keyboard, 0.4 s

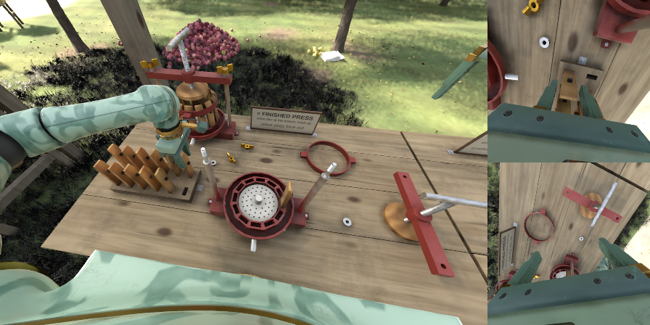R 441 197 270, 0 100 0, 43 0 -90, 110. L -197 438 334, 0 100 0, -15 0 -99, 42. Base. Head 9 54. Camera 1369, 0 81 59, 100 0 0

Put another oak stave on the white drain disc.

L> f3 s1 x42
